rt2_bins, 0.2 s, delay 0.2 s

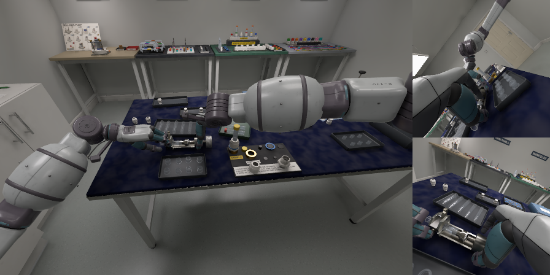R 791 19 42, -1 21 -98, 100 4 0, 37, tips 21 19 153, 21 97 155, 9 54 93. L 737 165 53, 27 -55 -79, 3 83 -56, 17, tips 21 -32 153, 23 -85 155, 9 -55 93. Base. Head -1 40. Camera 256 -2 505, 76 -2 -65, -2 -100 0

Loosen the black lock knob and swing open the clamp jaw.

0 128 128 128 128 128 128 176 128 128 128 128 128 128 128 128 128 128 128 128 128 128 128 218 128 128 128 128 128 128 128 128 128 128 128 128 128 128
